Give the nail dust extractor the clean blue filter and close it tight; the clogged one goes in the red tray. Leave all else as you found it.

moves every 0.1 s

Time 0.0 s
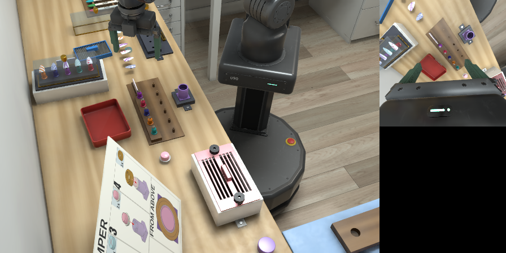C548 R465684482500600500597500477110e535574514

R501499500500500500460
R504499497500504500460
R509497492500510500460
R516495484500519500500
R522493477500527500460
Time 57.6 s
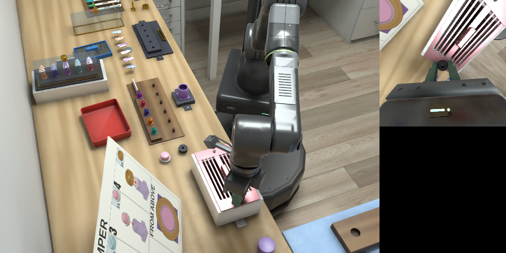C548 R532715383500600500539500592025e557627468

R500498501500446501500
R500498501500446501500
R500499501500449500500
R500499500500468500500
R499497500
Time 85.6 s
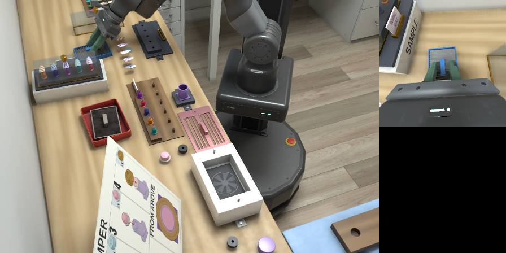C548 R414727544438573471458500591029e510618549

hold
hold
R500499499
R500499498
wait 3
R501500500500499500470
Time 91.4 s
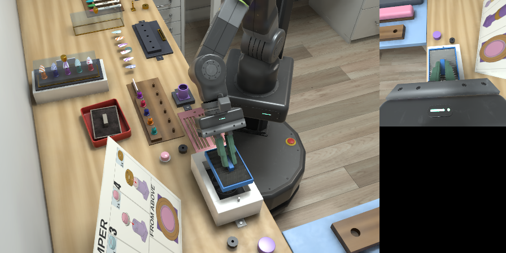C548 R527705400524573436406501465010e544609505

R501507501
hold
hold
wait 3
R500499502
hold
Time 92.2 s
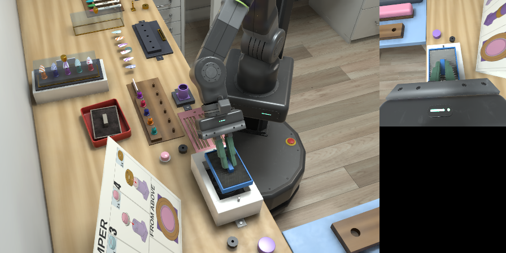C548 R526706401524573436406500466010e544610505

hold
hold
R500505500
R498510499499500500500
R498511499
R499509500
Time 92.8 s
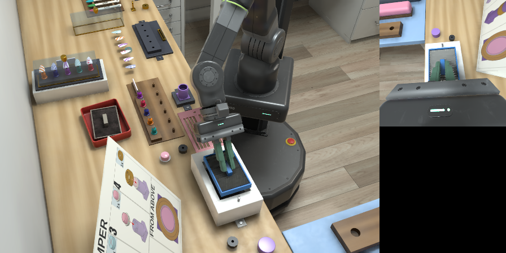C548 R526710400524572435406500466010e543611502

R500507500
R500505500
hold
R501500501
hold
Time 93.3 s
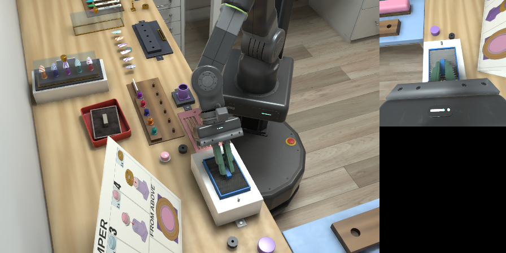C548 R526712400524572435406500466010e542611501

hold
R500505501
R500510501
R501513500
R501513500
R500510501
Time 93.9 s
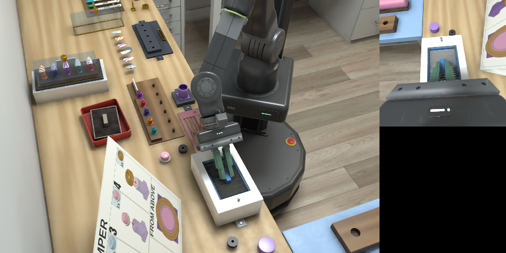C548 R526718400524572435406500466010e540613497

R500506501
R500503501
hold
hold
R501499501
hold
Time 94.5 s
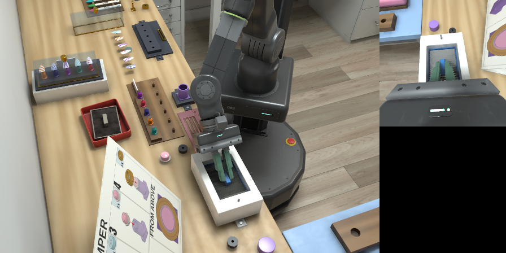C548 R526719400524572435406500466010e540613496

R500499500
hold
R500500501500500500515
hold
hold
hold
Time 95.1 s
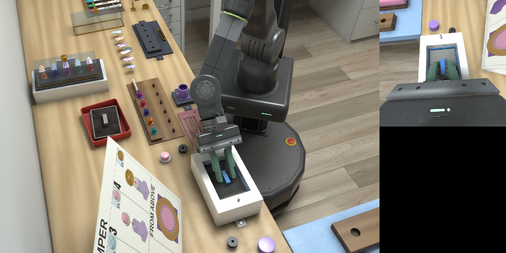C548 R526719400524573435406500466025e540613496

hold
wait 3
R501489501
R501479501500501500532
R500474501499504500500
R499475503498508500500
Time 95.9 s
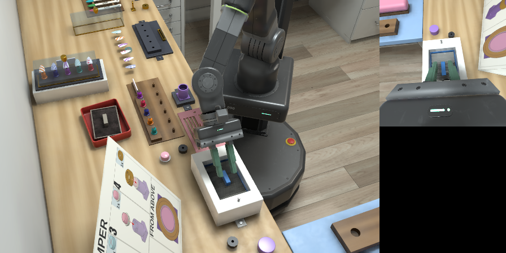C548 R525712400522572434405500468029e542611501

R496481513498517499500
R494488524499525498500
R493493533500528497500
R492496538500529497500
R491498543499532497500
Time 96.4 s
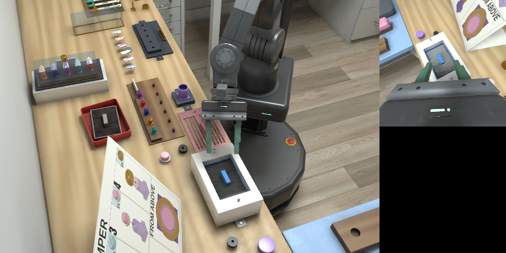C548 R522706414495571429401504511057e553605517

R490499547499534497500
R491500545500530497500
R492501538499525498500
R493501533498522499500
R492503538498525500500
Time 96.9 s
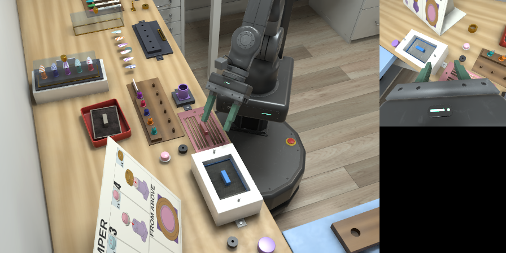C548 R518706436463570439420510560057e562603534

R491506547499532499500
R492515543501532499500
R495525529505527501500
R496528515508521502500
R498525506509515502500
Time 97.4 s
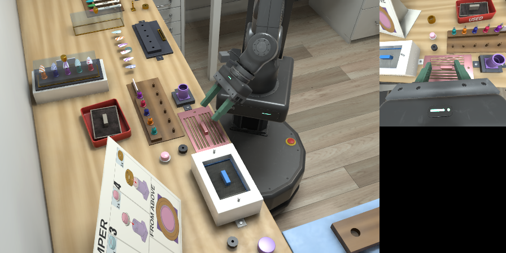C548 R515715454437571468459506591057e562603530

R500516502506508501500
R500507501
hold
R500500500
hold
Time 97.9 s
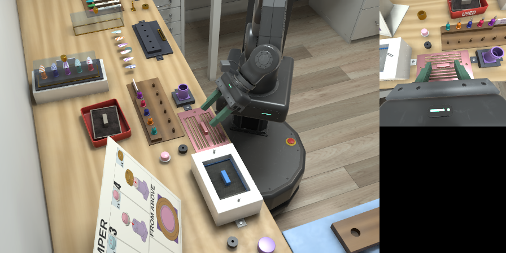C548 R514719455435572476466501594057e562604522

hold
hold
R500501499
hold
hold
hold
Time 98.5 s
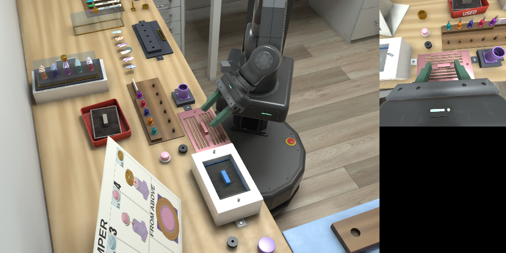C548 R514719454435572476466500594057e562604521

R498506500
R496513499
R494518498
R493520498501500500500
R494518498
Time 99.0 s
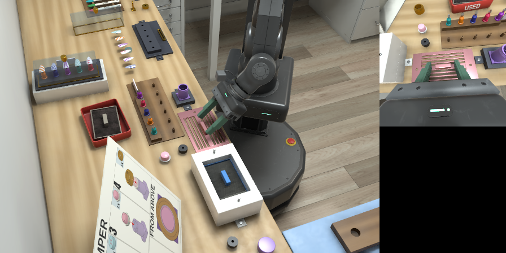C548 R512728454435572477466500594057e559606512

R496512499
R498506500
hold
hold
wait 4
R501499501
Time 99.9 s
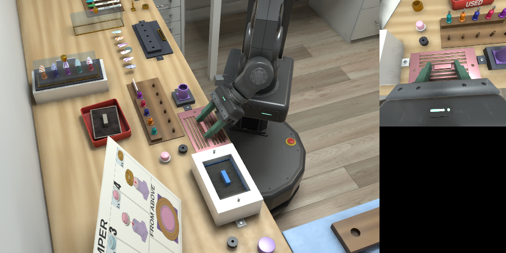C548 R511730453435572477466500594057e557607508

hold
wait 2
R500500500500500500460
R500500500500500500460
R500500500500500500460
R500500501500500500460
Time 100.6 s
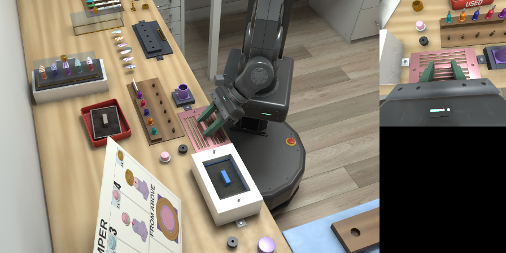C548 R511730453435572477466500594043e557607508

R500500501500500500490
R500500500500500500490
R500495500500500500490
R500486500
R500473500
R500462500
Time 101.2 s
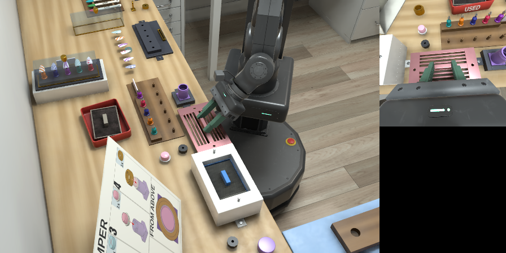C548 R511724453435572477466500594043e559605515

R500460501
R500466501499501501500
R501475495
R504484486500501500500
R506490476
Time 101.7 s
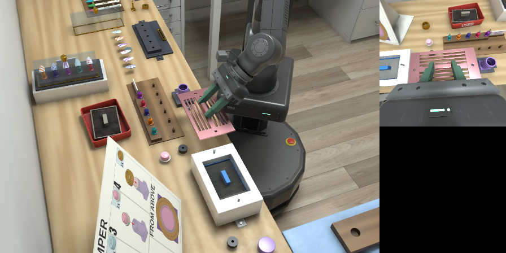C548 R512708451435572477467500594043e563603529

R508495467500499500500
R510497462
R510498460500499501500
R511498457500499500500
R512498453500499500500
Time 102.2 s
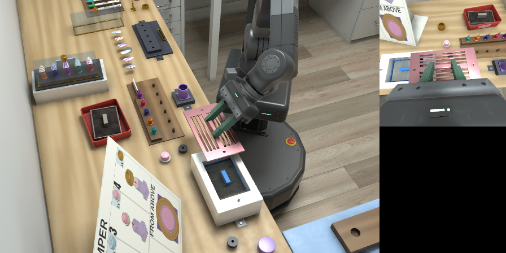C548 R517707430435572477466499594043e563606513

R513498451
R513498450
R512498455
R510498464500501500500
R506500476
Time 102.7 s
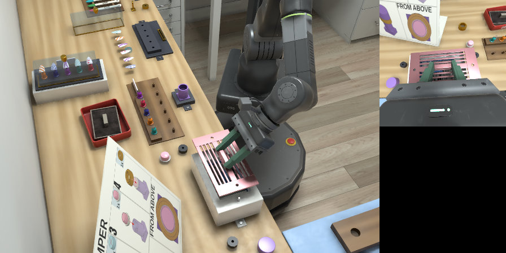C548 R523706405435572478466499594043e566612493

R503504487499501500500
R501505496
hold
hold
hold
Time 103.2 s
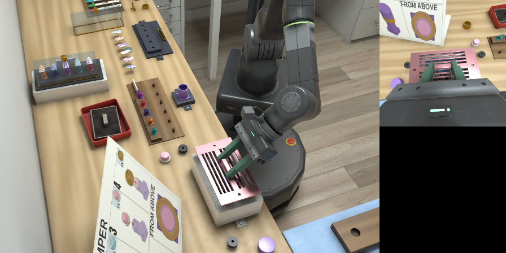C548 R523708402435572478467500594043e566614490

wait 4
R500503501
R501508501
R501509501
R500508501
R500508501
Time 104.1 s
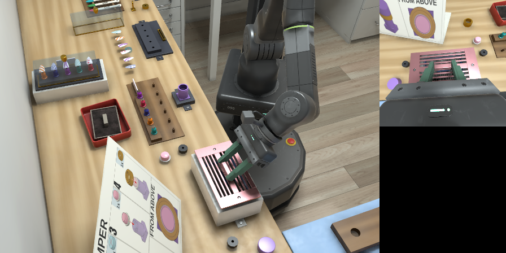C548 R524712402435572478467500594043e567615487

R500508501
R500504501
hold
hold
R500500501500499500511
hold
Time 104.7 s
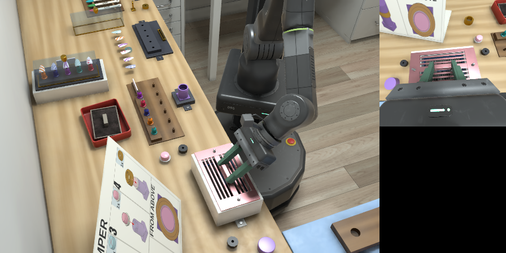C548 R524714402435572477467500594045e567615486

R499500501500500500500
R499500501
hold
hold
R500490501
R500482501500500499486
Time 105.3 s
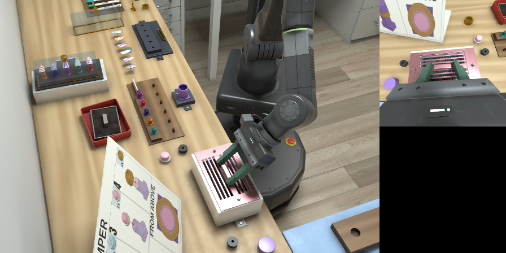C548 R523713402435572477467499594054e566615487

R501481499499502497500
R501486494499504494500
R502492482498506489500
R503496470498509484500
R503500459499511481500
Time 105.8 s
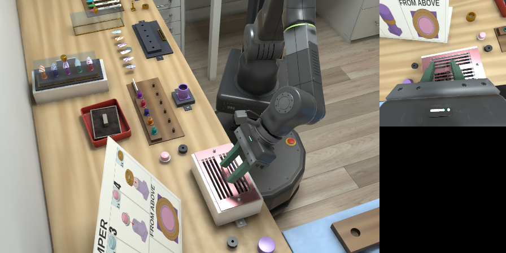C548 R524707394445582481476507597040e565616485

R504501453499513480500
R504502451500514479500
R505503453500514479500
R504508459501514480500
R505514467502515481500
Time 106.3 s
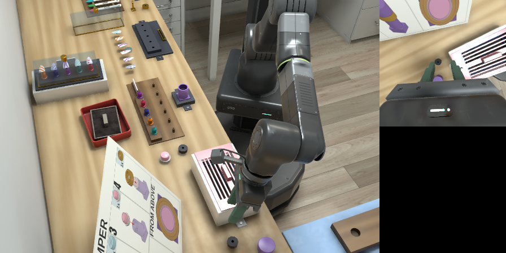C548 R526709369477597492506510599040e560633462

R504522480503514483500
R503527492503512486500
R502524499503510490500
R502517501502507493500
R501508502
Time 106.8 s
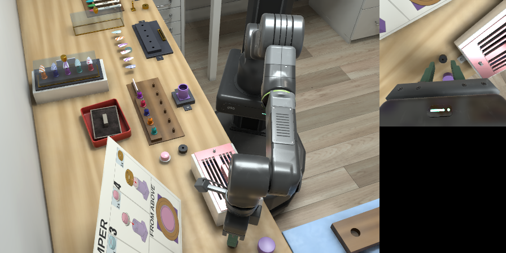C548 R528722363499600500528500596040e554645451

hold
R500499501500500500500
hold
hold
R500505501500496500500
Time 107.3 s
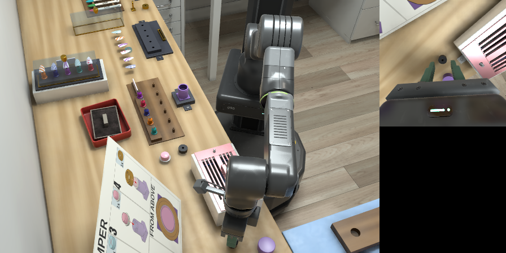C548 R528723363500600500528500596040e554645451

R500511501500493500500
R500517500500489500500
R501519500500487500500
R501516501500489500500
R500511501499493500500
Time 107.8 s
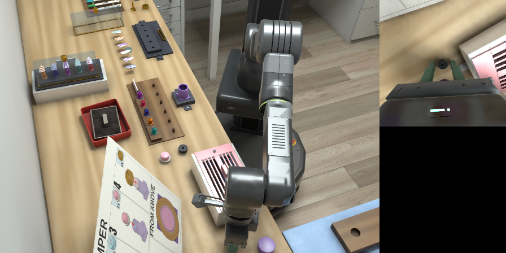C548 R528731363500600500510500599040e554648449

R500505501499496500500
hold
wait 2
R500499501500500500460
hold
hold
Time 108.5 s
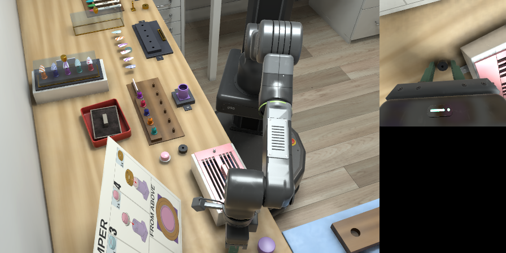C548 R528733363500600500506500600040e554648449

hold
hold
hold
R500494500
R500484500
R500470501
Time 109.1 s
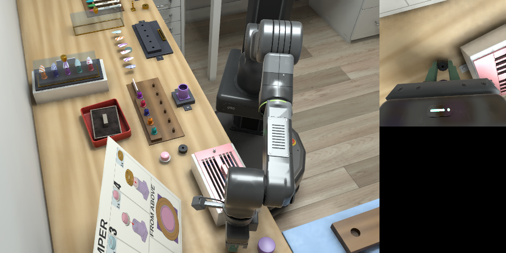C548 R528730363500600500506500600025e554647449

R500457502
R501453508
R503458519
R505468531
R506479540501499500500
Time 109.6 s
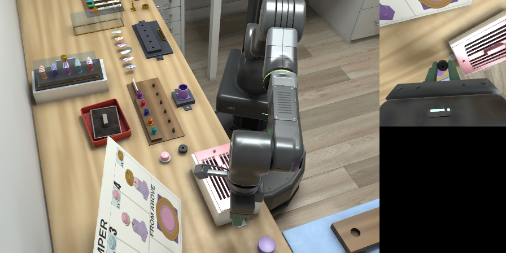C548 R530709370500600499506501600025e555636459

R506489539
R505494530
R503497517
R501499507
hold
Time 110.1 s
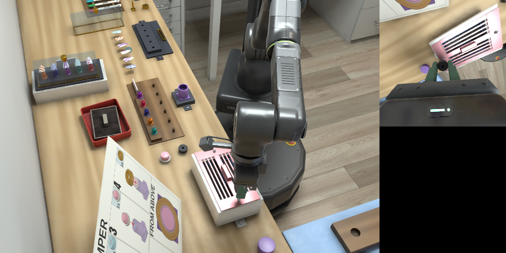C548 R532705383500600500505500600025e557626470

hold
hold
R500508501
R501517501499500500500
R501518501
R500514502
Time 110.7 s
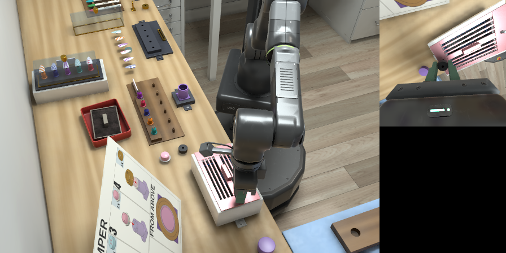C548 R532711383500600500505500600025e557627469

R500511501
R500508501
R500504501
hold
hold
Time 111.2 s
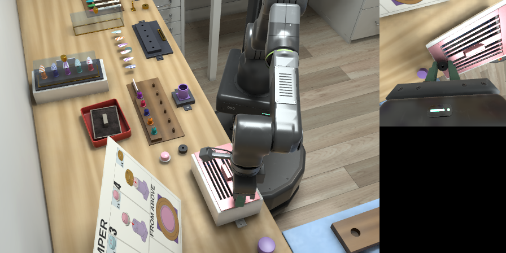C548 R532715383500600500505500600025e557627468

R500501501500522499500
R500501501500545499500
R500501501500554500500
R500501501500555500500
R500501501500555499500
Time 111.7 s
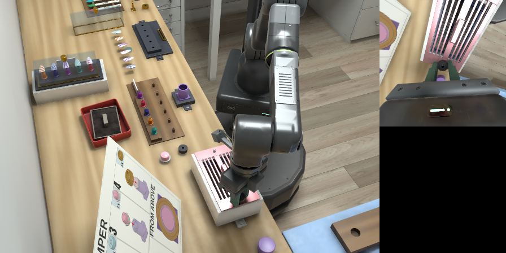C548 R532715383500600500577500563025e557627468

R500501501500555499500
R500501501500555500500
R500501501500555500500
R500501501500555499500
R500501501500555499500
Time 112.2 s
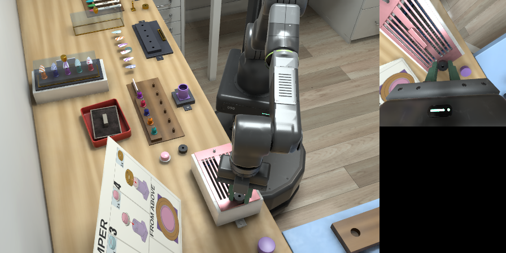C548 R532715383500600500594500467025e557627468

R500501501500555499500
R501501501499555499500
R501501501499555499500
R501501501500555499500
R501501501500555499500
